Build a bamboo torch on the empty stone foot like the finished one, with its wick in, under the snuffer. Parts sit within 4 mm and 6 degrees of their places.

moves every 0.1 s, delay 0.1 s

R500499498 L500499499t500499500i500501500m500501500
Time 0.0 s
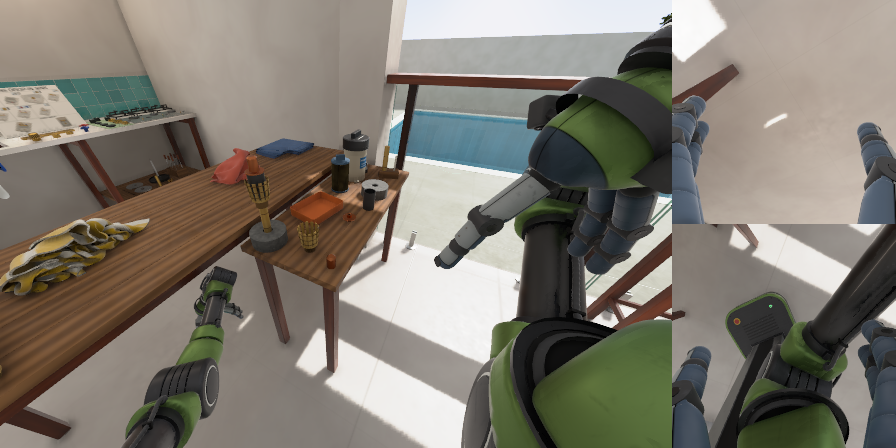C535 R548538295500600508600500503126t500425646i512574647m488574647e596545340 L390701372498600507410501456126t500575645i512426647m488426647e427630293 E480536

L501499498502499499500t500491500i500509500m500509500
L503499496505496499500t500488500i500512500m500512500
L505500493510493498500t500489500i500511500m500511500
L507501491515489497500t500489500i500511500m500511500
L509501489518487496500t500489500i500511500m500511500
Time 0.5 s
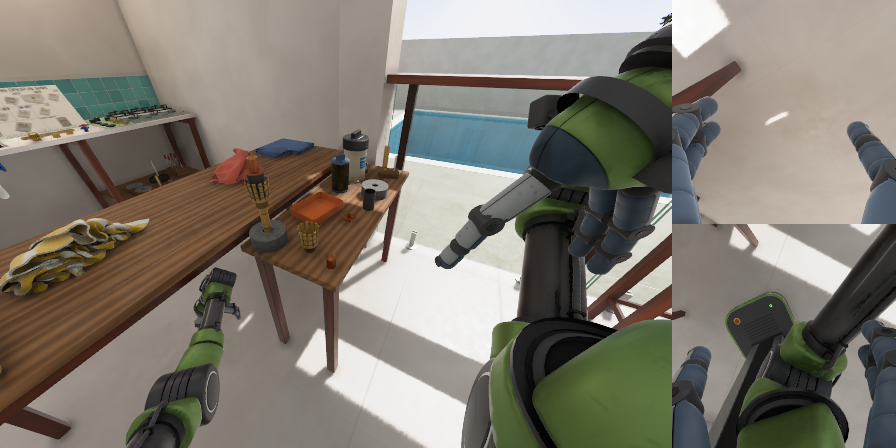C535 R548538295499600507600500503126t500425646i512574647m488574647e596545340 L391701371499599513412505452108t500563646i512438647m488438647e428636287 E480536

L510500488520485495500t500489500i500511500m500511500
L510500488520485494500t500489500i500511500m500511500
L509500489520484493500t500489500i500511500m500511500
R499500499 L509501489519484493500t500489500i500511500m500511500
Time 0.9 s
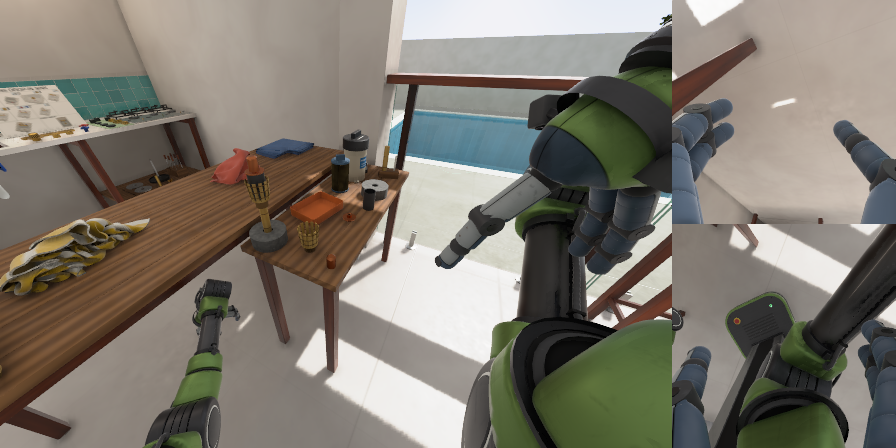C535 R548538295499600507600500503126t500425646i512574647m488574647e596545340 L394701368500594533421520442082t500550646i512451647m488451647e431646275 E480536

L509501490519483492500t500489500i500511500m500511500
L509501490519483492500t500496500i500503500m500503500
L509501491518482491500t500486498i500511499m500511499
L508500491518482491500t500496499i500503499m500503499
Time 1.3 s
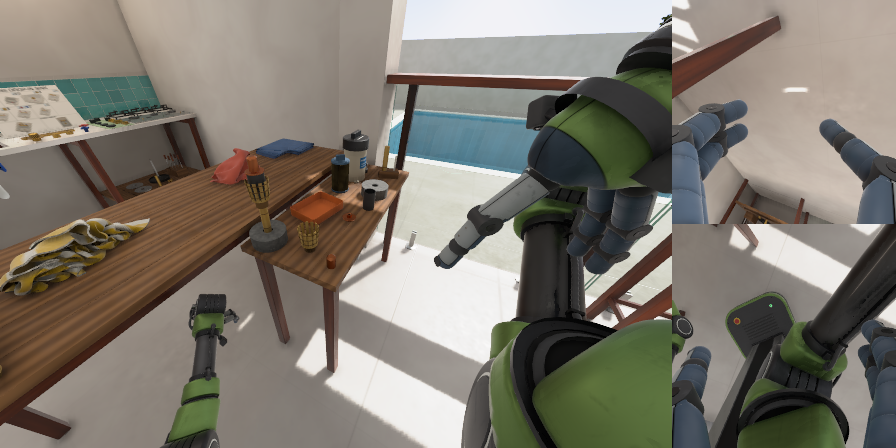C535 R548538295499600507600500503126t500425646i512574647m488574647e596546340 L397702366499586552435539435062t500540646i512461647m488461647e433653264 E480536

L508501491517482490500t500486497i500512498m500512498
L508501490516482490500t500503500i500499500m500499500
L508501491516482489500t500504501
L509501491516481489500
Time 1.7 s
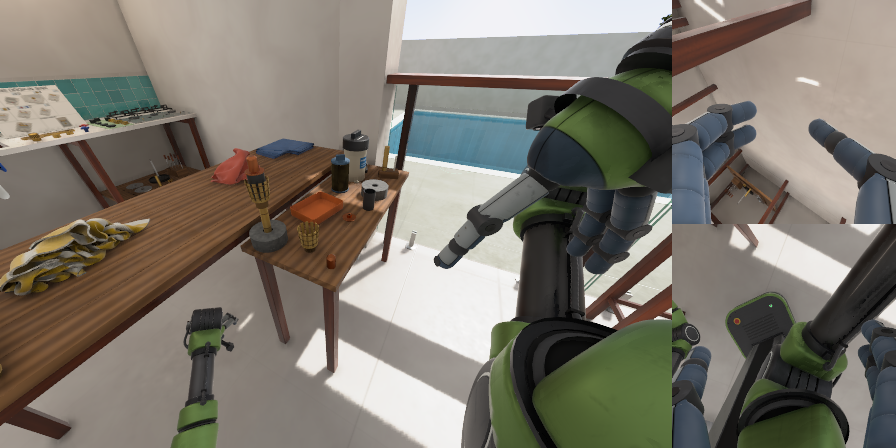C535 R548538295499600507600500503126t500425646i512574647m488574647e596546340 L399702364496575566453557432046t500531644i512468646m488468646e435657255 E480536

L509501492515481488500
L509501492514481488500
L508501492514481487500
L508501491513481487500
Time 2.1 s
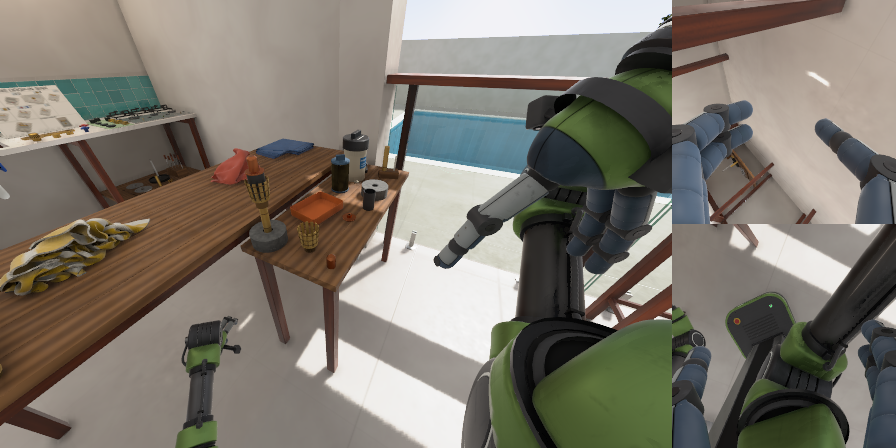C535 R548538295499600507600500503126t500425646i512574647m488574647e596546340 L402702362490564576475572435055t500536646i512465646m488465646e438659247 E480536

L508500492513481486500
L509500491512481486500
L509500492512481486500
L509501492511481485500
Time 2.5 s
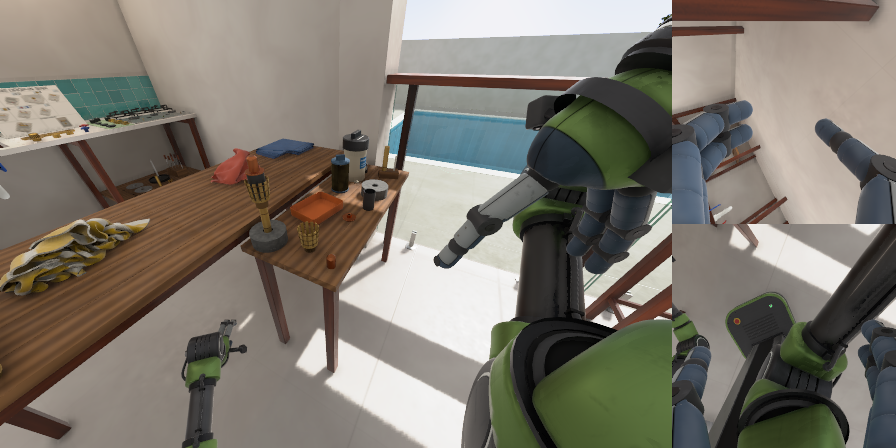C535 R548538295499600507600500503126t500425646i512574647m488574647e596546341 L404702359482556581499582443055t500536646i512465646m488465646e440661241 E480536

L509501492510481485500
L509500492510481484500
L509500492509481484500
L509499492509481484500
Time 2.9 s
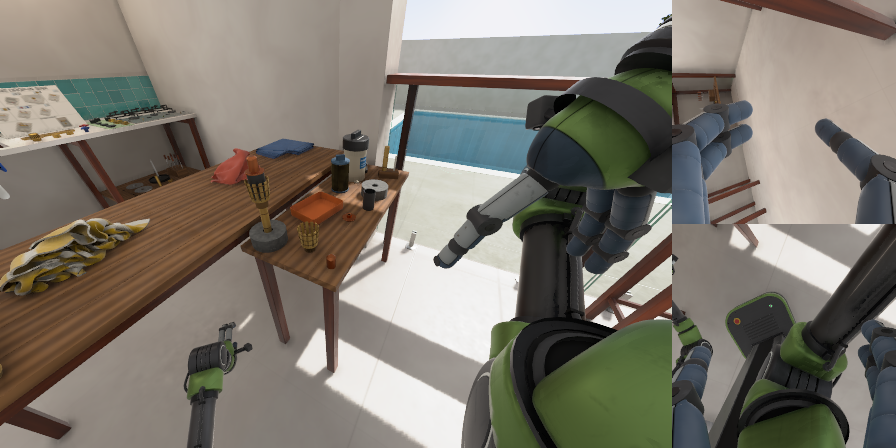C535 R548538295499600507600500503126t500425646i512574647m488574647e595546341 L407702357474550582524586455055t500536646i512465646m488465646e442662236 E480536

L509500492508481483500
L509500492508481483500
L509500492508481483500
L509500492507482482500
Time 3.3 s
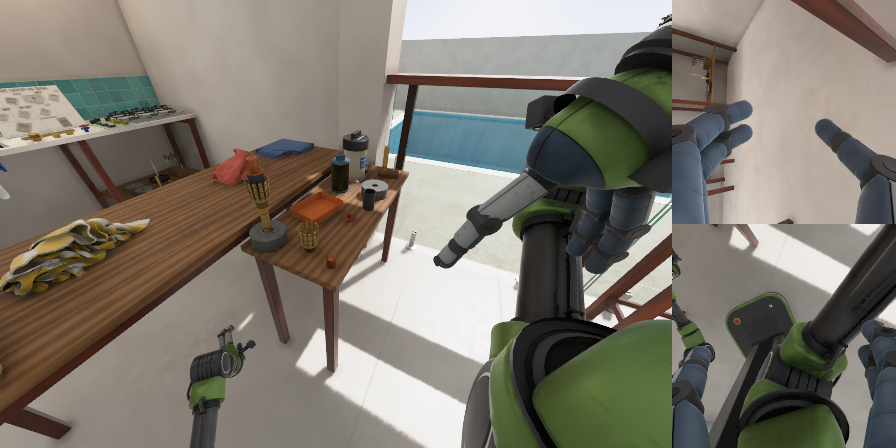C535 R548538295499600508600500503126t500425646i512574647m488574647e595546341 L410702355465549580547583470055t500536646i512465646m488465646e443662231 E480536

L509500492507482482500
L510500491506482481500
L510500491506482481500
L510499491505482481500
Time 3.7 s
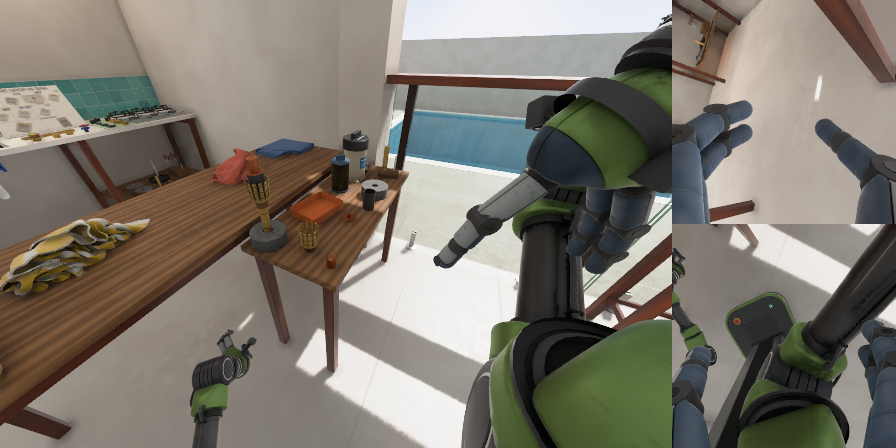C535 R548538295499600508600500503126t500425646i512574647m488574647e595546341 L412702352459550576567573487055t500536646i512465646m488465646e444663228 E480536

L511499491505483481500
L511499490504483480500
L511499490504483480500
L511499490504484479500
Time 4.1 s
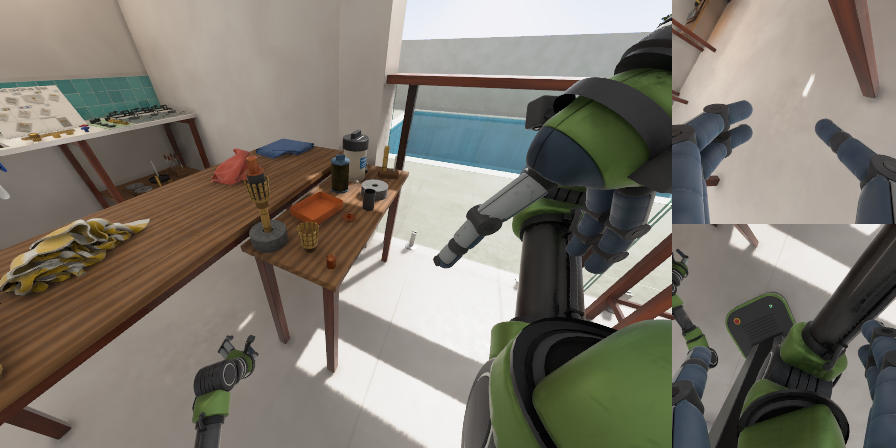C535 R548538295499600508600500503126t500425646i512574647m488574647e595546341 L416702350456556571581558504055t500536646i512465646m488465646e445663225 E480536

L511499489503484479500
L512498488503484479500
L513498487503484479500
L514498486502485479500
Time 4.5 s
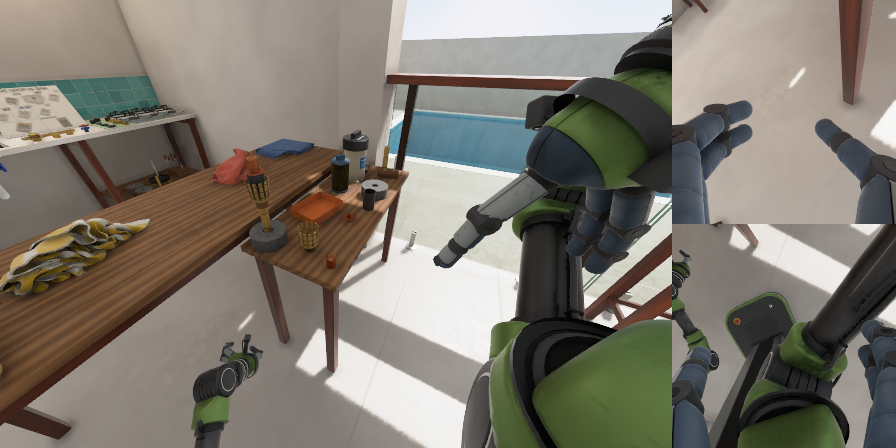C535 R548538295499600508600500503126t500425646i512574647m488574647e595546341 L419702346458563565590538521055t500536646i512465646m488465646e445663221 E480536

L515499485502485478500
L516498485502486478500
L517499483501486478500
L516499483501488481500
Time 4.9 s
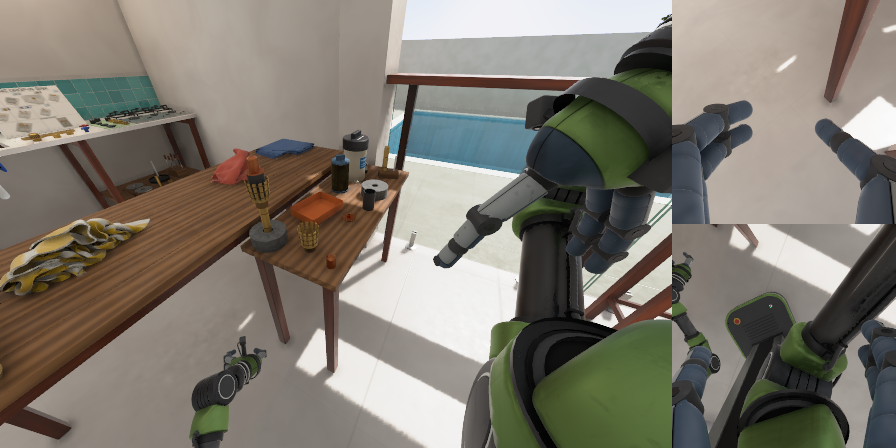C535 R548538295499600507600500503126t500425646i512574647m488574647e595546341 L424702342463571560591516537055t500536646i512465646m488465646e446662217 E480536

L514498485500490484500
L510499489500494489500
L506499493
hold
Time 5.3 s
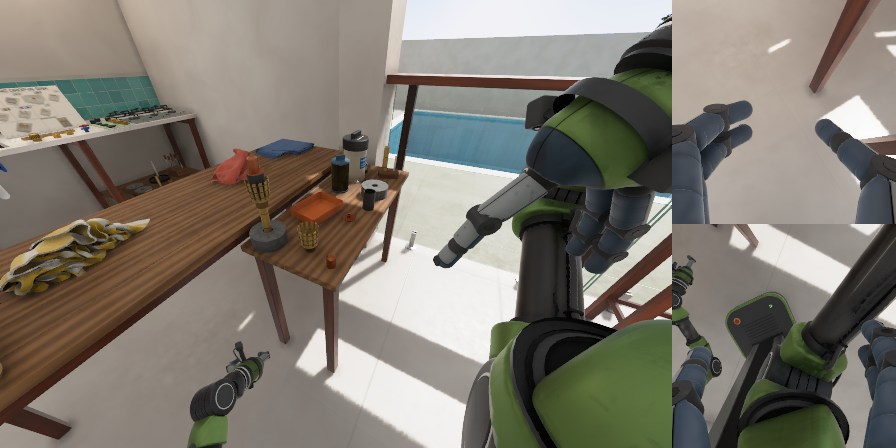C535 R548538295499600508600500503126t500425646i512574647m488574647e595546341 L429702337469577557589501546055t500536646i512465646m488465646e447662213 E480536

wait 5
L499499499
hold
hold
hold
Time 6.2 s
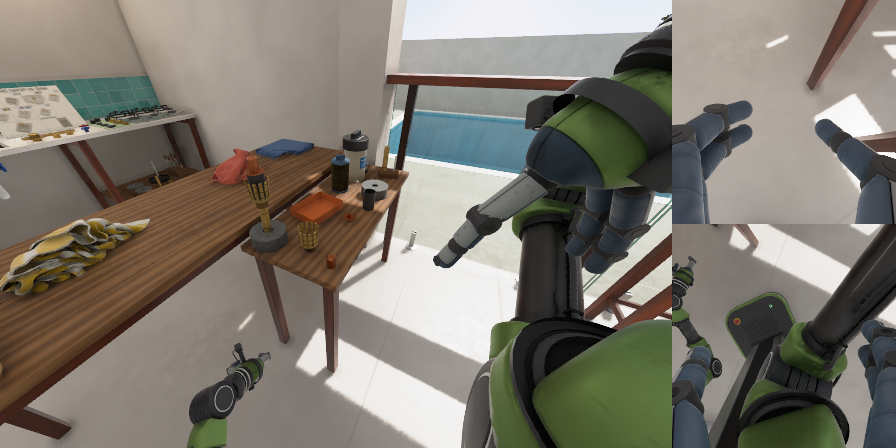C535 R548538295499600508600500503126t500425646i512574647m488574647e595546341 L429702337470577556589500546055t500536646i512465646m488465646e447662213 E480536

hold
R500497498 L500498499
R500494498e500495500 L500494499e500495500
R500490498e499491500 L500490500e500490500
R499486498e499486501 L500485500e500485500
R499482499e499483501 L499482500e500481500
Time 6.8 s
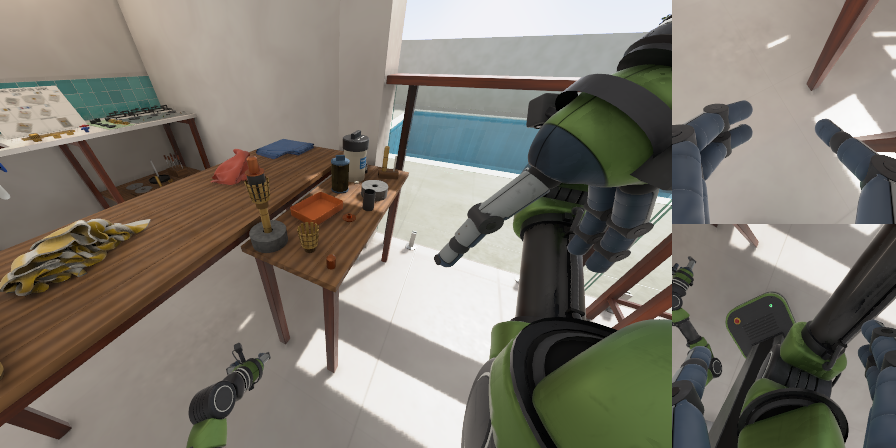C535 R548538295500600508600500503126t500425646i512574647m488574647e596545341 L429702337470577556589500546055t500536646i512465646m488465646e447661213 E480536

R499477499e499478501 L499478499e500477500
R499473499e499474501 L499473499e500474500
R500469498e499470500 L500469499e500472500
R500465498e498467500 L500465499e500471500
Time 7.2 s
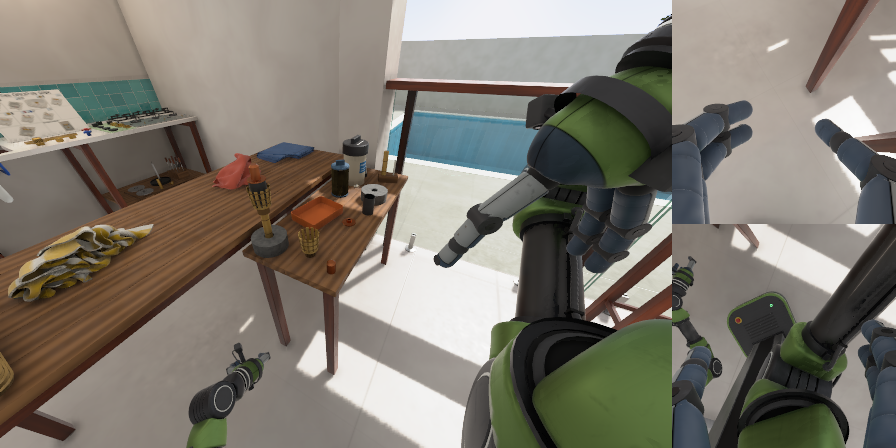C535 R548538295499600508600500503126t500425646i512574647m488574647e595544341 L429702337470577556589500546055t500536646i512465646m488465646e447661212 E480536

R500466498e498467500 L500466499e500471500
R499467499e498468500 L500467500e500471500
R499470499e498471501 L500469500e500471500
R499470499e499471501 L500470500501499500500e500471500
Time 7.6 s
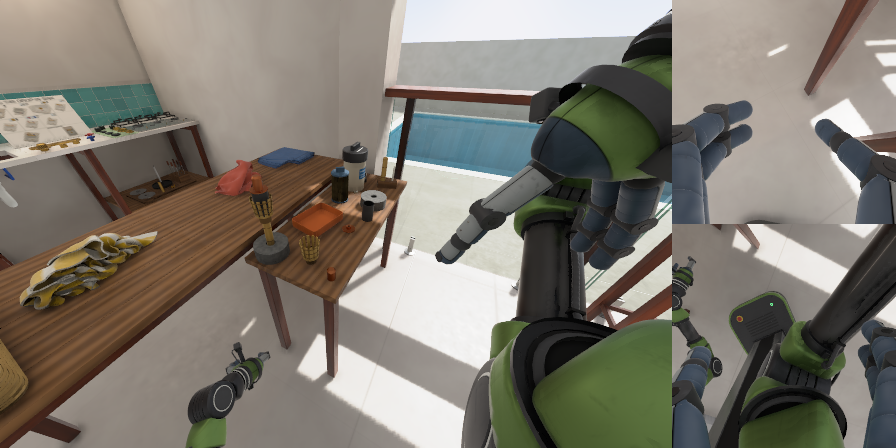C535 R548537295500600508600500503126t500425646i512574647m488574647e595543340 L429700337470577556589500546055t500536646i512465646m488465646e447661213 E480536

R499471498e499471501 L500470499e500471500
R500470498e499471500 L500470499e500471500
R500471498e499472501 L499471499500500500500e500471500
R500470498e499471501 L499471499e500471501
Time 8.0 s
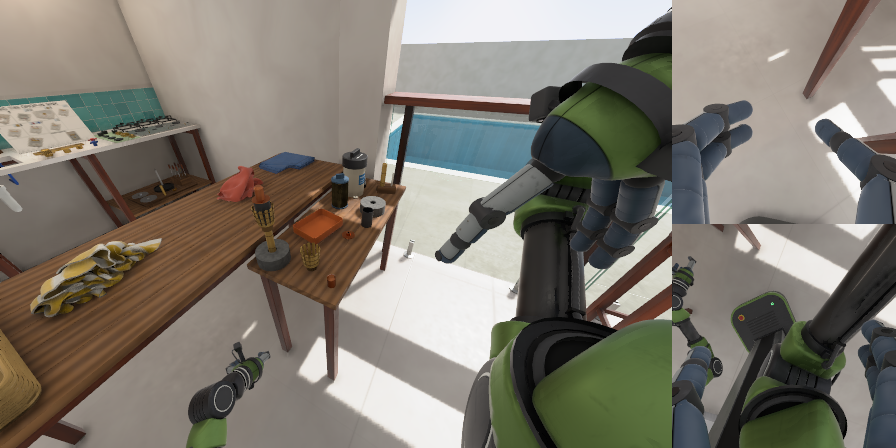C535 R548536295500600508600500503126t500425646i512574647m488574647e595543340 L429700337470577557588500547055t500536646i512465646m488465646e447661212 E480536

R499470499e499471501 L499470499e500471501
R499470498e499471501 L500470499e500471501
R499471498e499472501 L500471499e500471500
R499472498e499472501 L500472499e500471500
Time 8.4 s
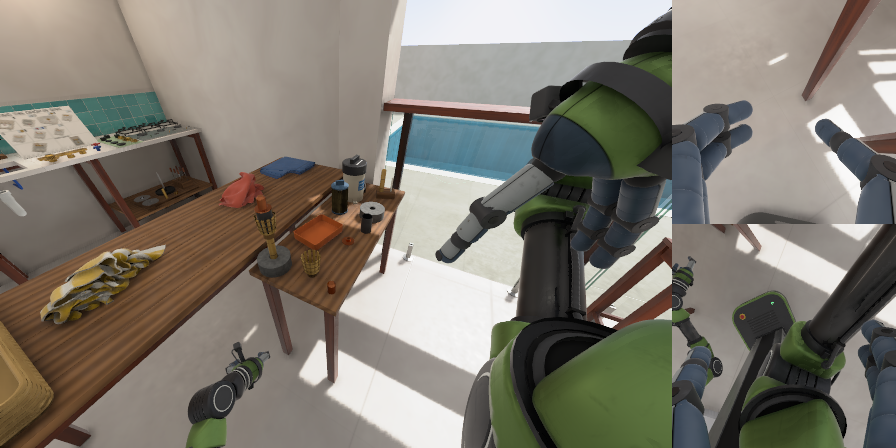C535 R548536295499600507600500503126t500425646i512574647m488574647e595543340 L429700337470577556588500547055t500536646i512465646m488465646e447661212 E480536

R500471498e499471501 L500471499e500471500
R500470499e499471501 L500470499e500471501
R499470499e499471501 L500470500e500471501
R499469498e499470501 L499469500e500471501
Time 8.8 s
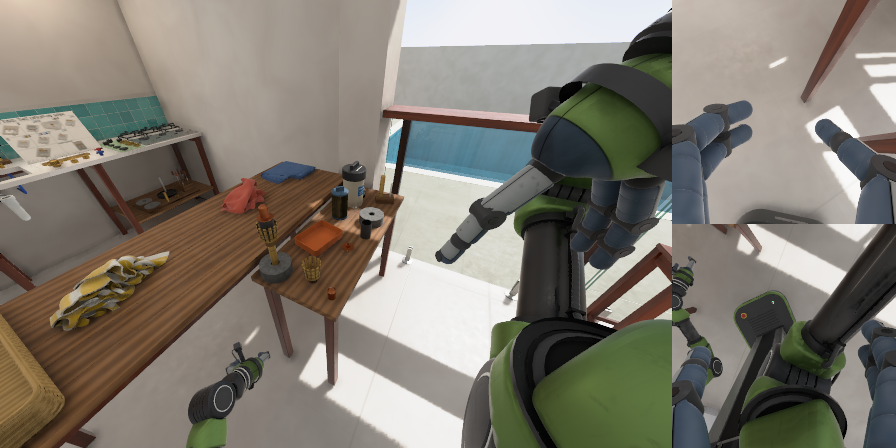C535 R548536295500600507600500503126t500425646i512574647m488574647e595543340 L429700337470577556588500547055t500536646i512465646m488465646e447661212 E480536

R499470498e499471501 L499470499e500471501
R499471498e499471501 L499471499e500471500
R500472498e499472501 L500472499e500471500
R500470498e499471501 L500470499e500471500
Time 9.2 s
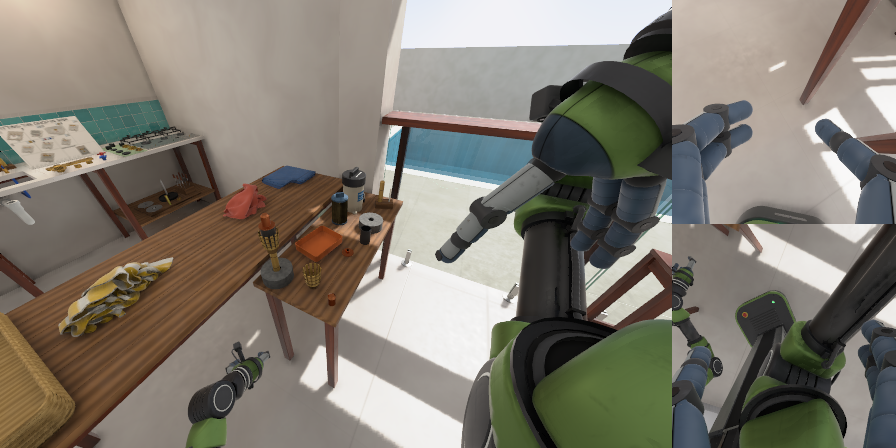C535 R548536295499600508600500503126t500425646i512574647m488574647e595543340 L429700337470577556588500547055t500536646i512465646m488465646e447661212 E480536

R499470498e499471501 L500470499e500471500
R499471498e499472501 L500471499e500471500
R499471498e498472501 L499471499e500471500
R499470498e499471501 L499470499e500471500
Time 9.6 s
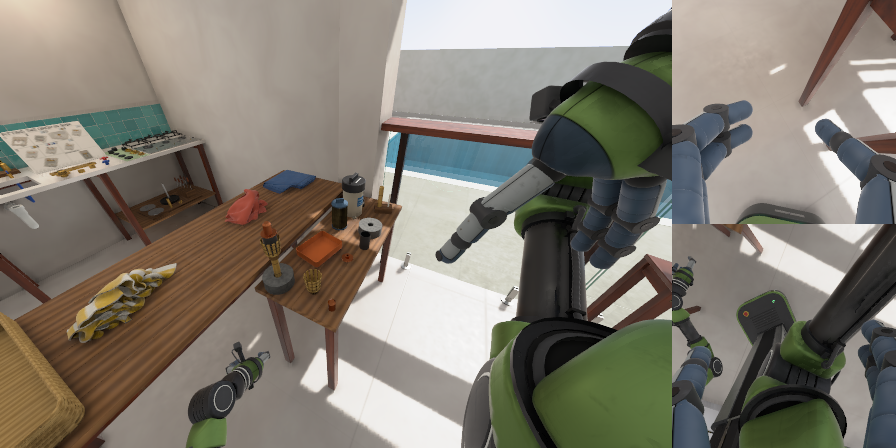C535 R548536295499600508600500503126t500425646i512574647m488574647e595543340 L429700337470577556588500547055t500536646i512465646m488465646e447661212 E480536

R499471499e499472501 L499471499e500471500
R500471499e499472501 L500471499e500471500
R500471498e499472501 L500472499e500471500
R500470498e499471501 L500470499e500471500
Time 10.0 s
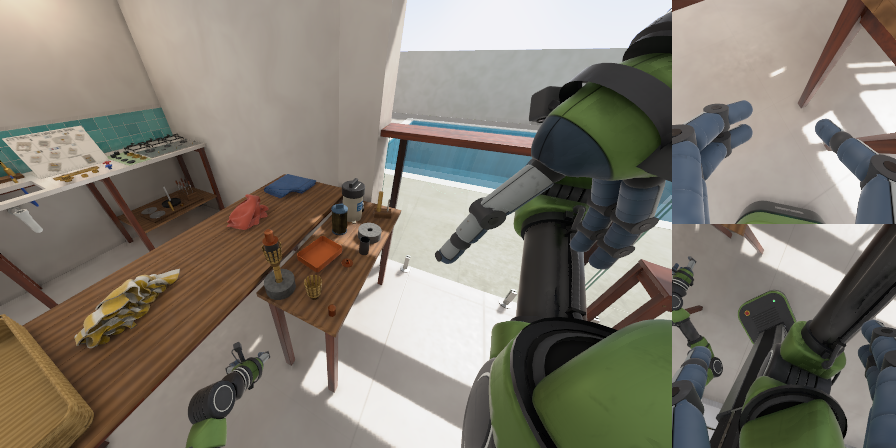C535 R548537295499600508600500503126t500425646i512574647m488574647e595543340 L429700337470577556588500547055t500536646i512465646m488465646e447661212 E480536

R499471498e499471501 L500470499e500471501
R499471498e498471501 L499470499e500471501
R499470498e498471501 L499470499e500471501
R499469498e498471501 L499470499e500471501
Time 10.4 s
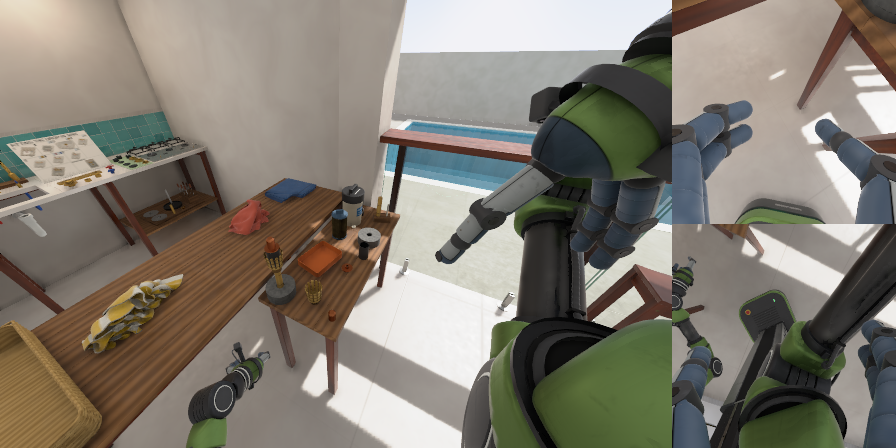C535 R548537295500600508600500503126t500425646i512574647m488574647e595543340 L429700337470577556588500547055t500536646i512465646m488465646e447661212 E480536

R499470498e499471501 L500470499e500471500
R499470498e499471501 L500470499e500471500
R499472498e499472501 L500471499e500471500
R499474498e499474501 L499474499e500471500
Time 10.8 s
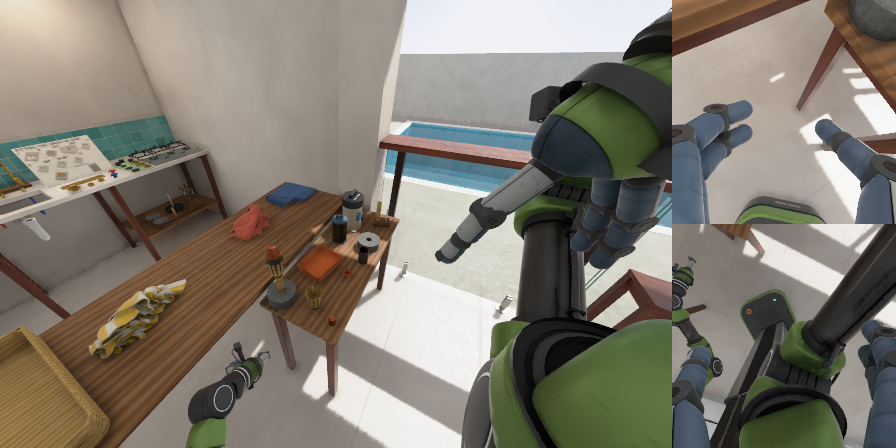C535 R548536295499600508600500503126t500425646i512574647m488574647e595543340 L429700337470577556588500547055t500536646i512465646m488465646e447661212 E480536

R499477498e500477502 L499478499e500471500
R500481498e499481502 L499482499e500476500
R500486498 L500486499e500483500
R500491498 L500491499e500490500
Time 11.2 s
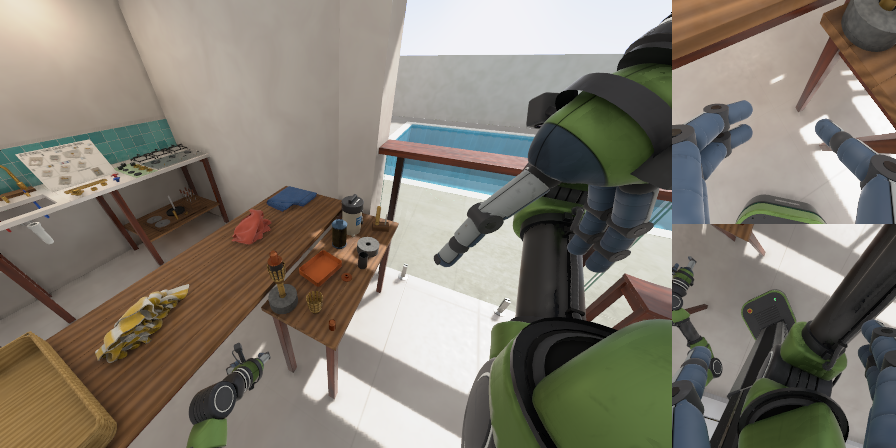C535 R548538295499600508600500503126t500425646i512574647m488574647e596545341 L429702337470577556588500547055t500536646i512465646m488465646e447661212 E480536

hold
hold
R499498498
hold
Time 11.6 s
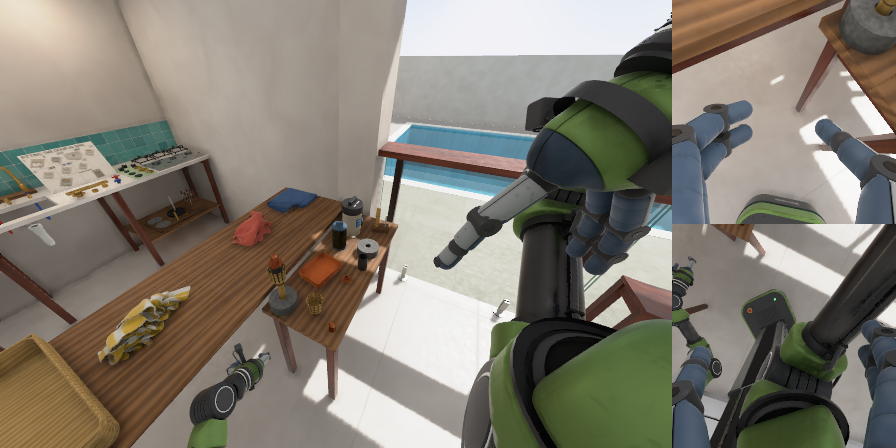C535 R548538295499600508600500503126t500425646i512574647m488574647e596546340 L429702337470577556588500547055t500536646i512465646m488465646e447662212 E480536

hold
R499497498 L499497499
R499491498e498492501 L499491499e500493500
R499482498e498483501 L499482499e500484500
R499473498e498474501 L499472499e500476500
R499468498e498470500 L500468498e500472500
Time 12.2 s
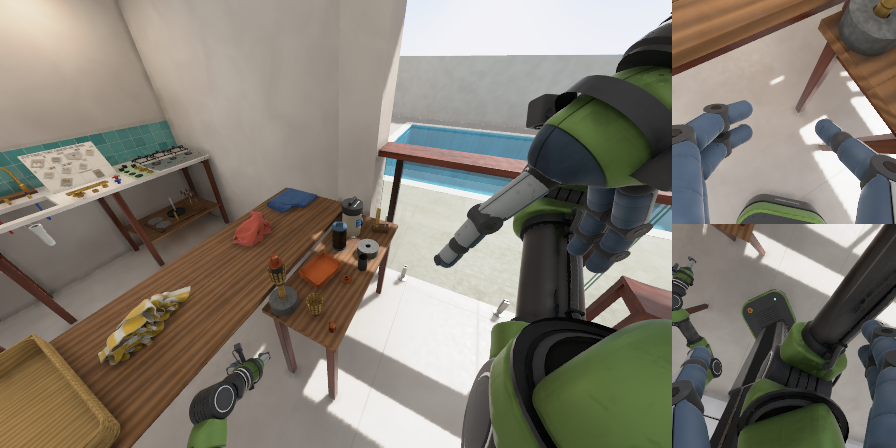C535 R548538295499600508600500503126t500425646i512574647m488574647e595544340 L429702337470577556588500547055t500536646i512465646m488465646e447661212 E480536

R499468498e498469500 L500468498e500471500
R499473498e499473501 L500473499e500471500
R499482498 L500482499e500478501
hold
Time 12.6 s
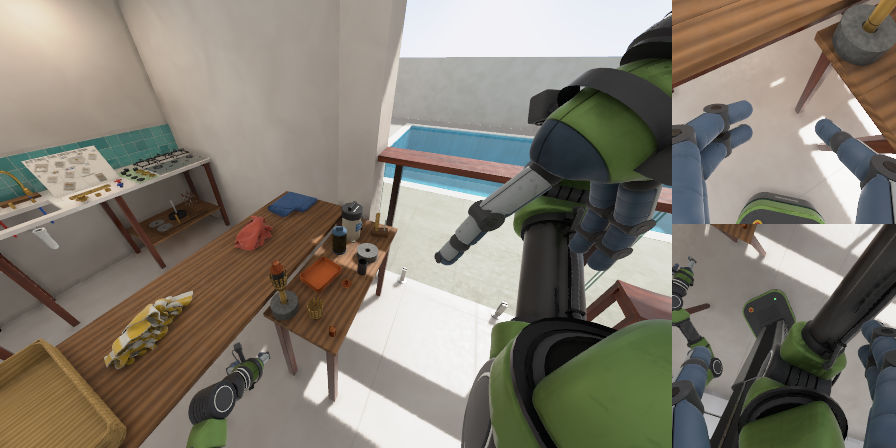C535 R548538295499600508600500503126t500425646i512574647m488574647e595545341 L429701337470577556588500547055t500536646i512465646m488465646e447661212 E480536

L499496499
hold
hold
hold
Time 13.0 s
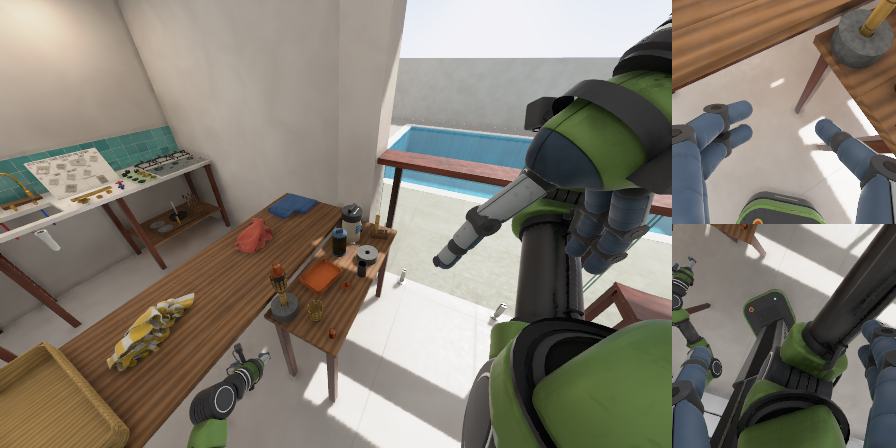C535 R547538295499600508600500503126t500425646i512574647m488574647e595546341 L429702337470577556588500547055t500536646i512465646m488465646e447662212 E480536

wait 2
B501497500
B503493500
B505488500
B506484501
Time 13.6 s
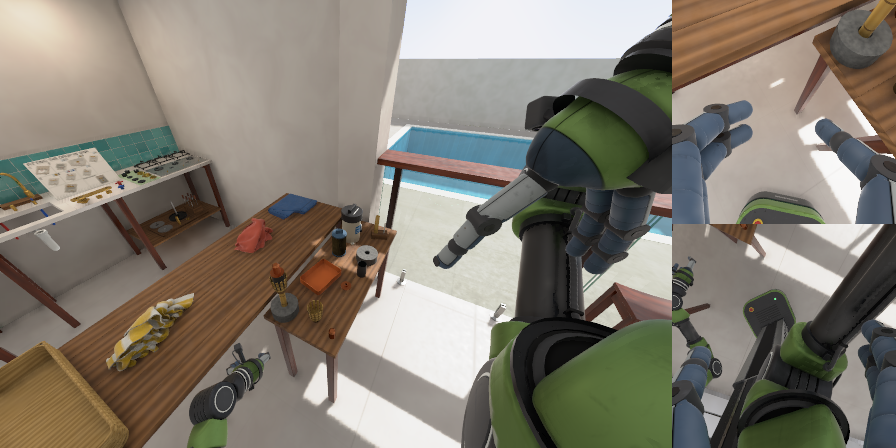C535 R548538295500600508600500503126t500425646i512574647m488574647e596546342 L429702337470577557588500547055t500536646i512465646m488465646e449662214 E480536

B508480501
B509476501
B511472500
R501499498 B512468501
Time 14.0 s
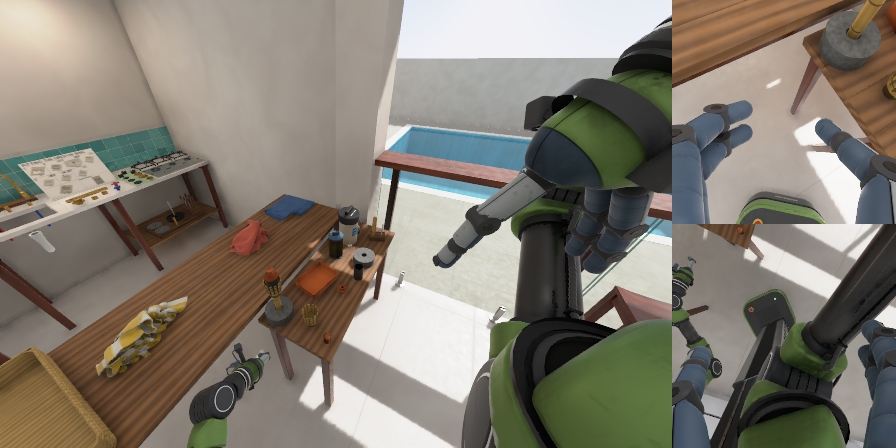C535 R547538295500600507600500503126t500425646i512574647m488574647e597546342 L429702337470577556588500547055t500536646i512465646m488465646e449662214 E480536

B514465501
B515461501
B517458501
B518454501
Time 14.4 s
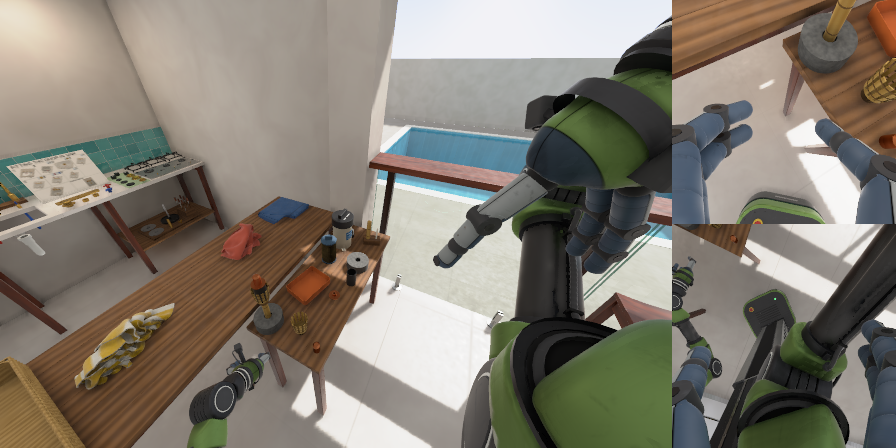C535 R548538295500600508600500503126t500425646i512574647m488574647e597546343 L429702337470577556588500547055t500536646i512465646m488465646e450662214 E480536

B520451501
B520448501
B521446502
B522443502
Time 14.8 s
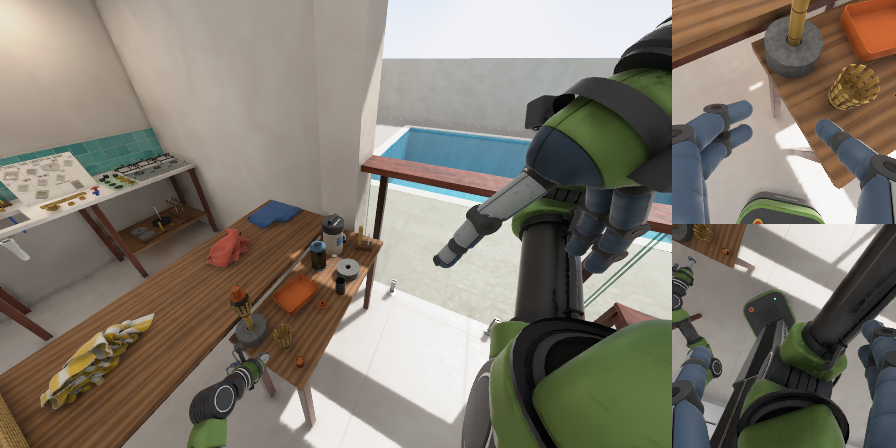C535 R548538295500600507600500503126t500425646i512574647m488574647e598546343 L429702337470577556588500547055t500536646i512465646m488465646e450662214 E480536

B524440501
B524438501
B525437502
B526436502
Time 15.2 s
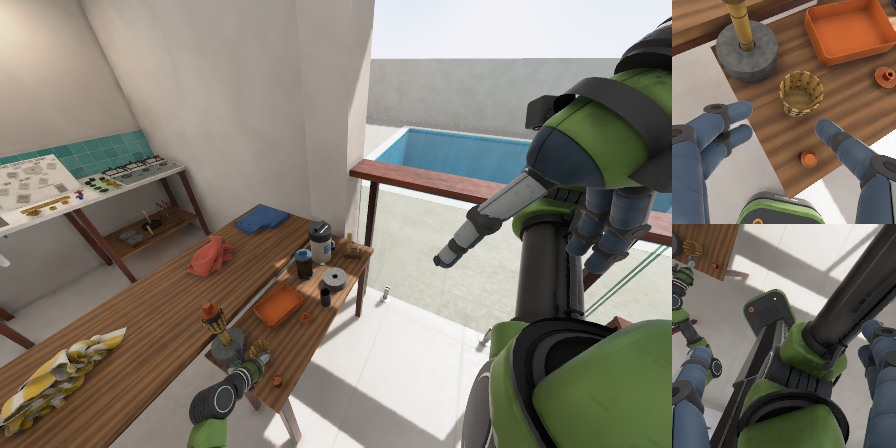C535 R548538295500600508600500503126t500425646i512574647m488574647e598546343 L429702337470577556588500547055t500536646i512465646m488465646e450662215 E480536

B527434502
B526432502
B526432502
B527431501
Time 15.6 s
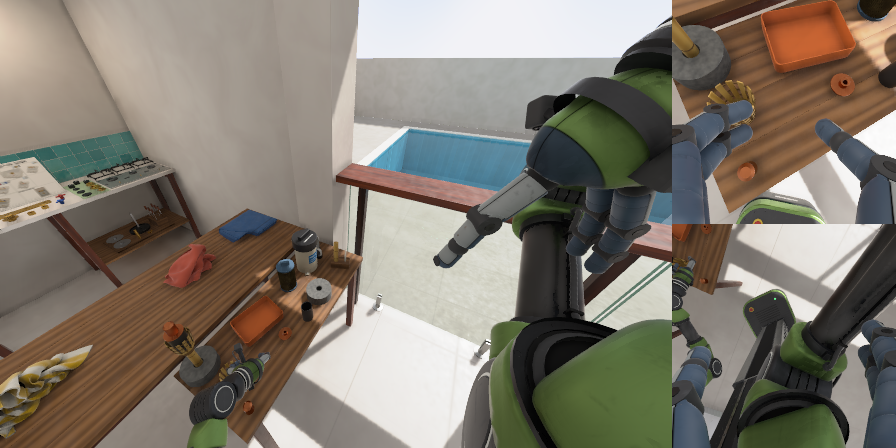C535 R548538295500600507600500503126t500425646i512574647m488574647e599546343 L429702337470577556588500547055t500536646i512465646m488465646e450662215 E480536

B528431501
B527431502
B527431502
B527431502
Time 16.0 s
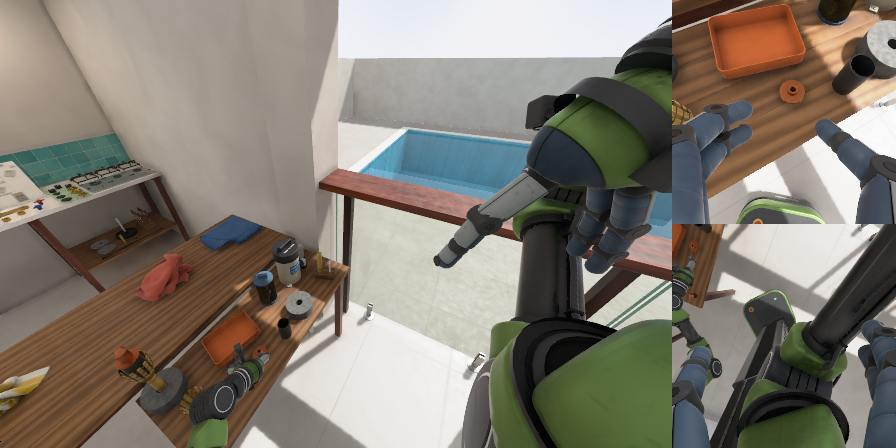C535 R548538295499600507600500503126t500425646i512574647m488574647e598546343 L429702337470577556588500547055t500536646i512465646m488465646e450662215 E480536

B527432502
B526434502
B526435501
B525436501
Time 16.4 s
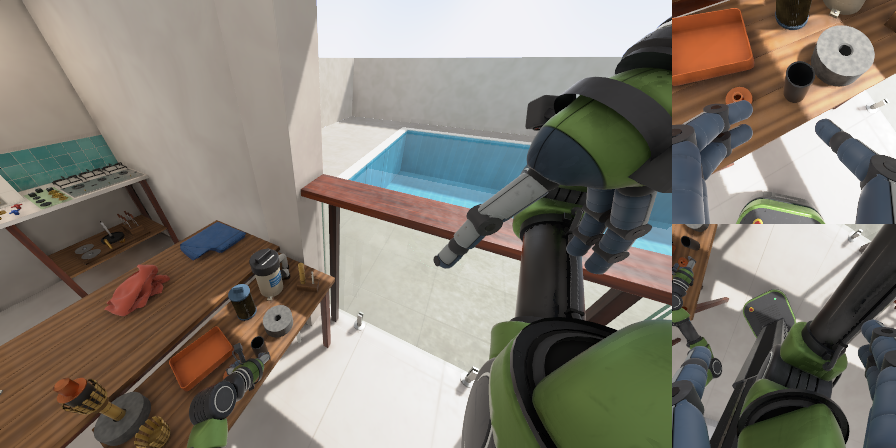C535 R547538295499600507600500503126t500425646i512574647m488574647e598546343 L429702337470577556588500547055t500536646i512465646m488465646e450662214 E480536

B525437502
B524439502
B523442502
B522445501
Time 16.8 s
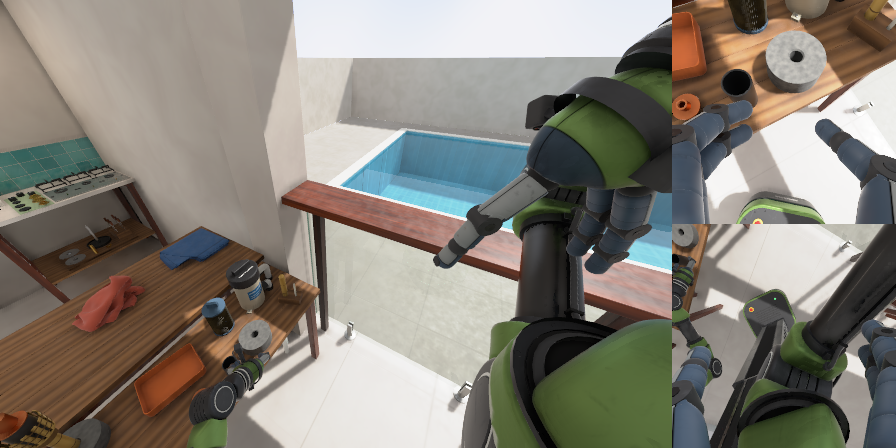C535 R547538295499600507600500503126t500425646i512574647m488574647e597546343 L429702336470577556588500547055t500536646i512465646m488465646e449662214 E480536

B521447501
B520450501
B518453502
B517456501
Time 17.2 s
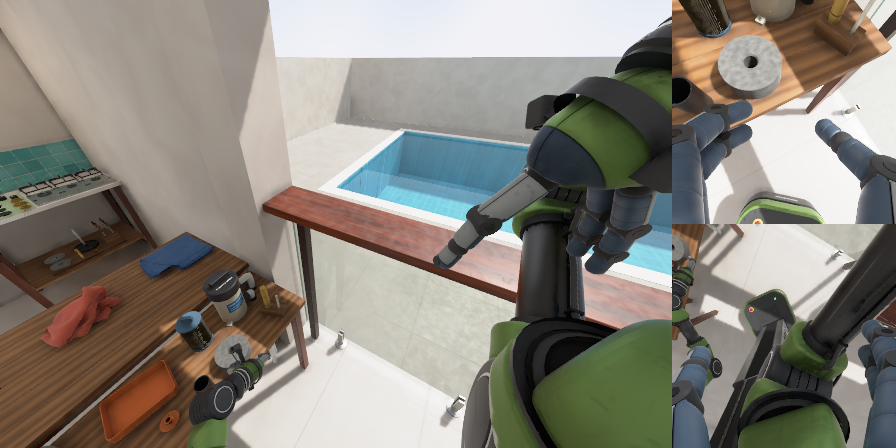C535 R547538295499600507600500503126t500425646i512574647m488574647e597545342 L429702336470577556588500547055t500536646i512465646m488465646e449662213 E480536

B516459501
B515463501
B513467501
B511471501
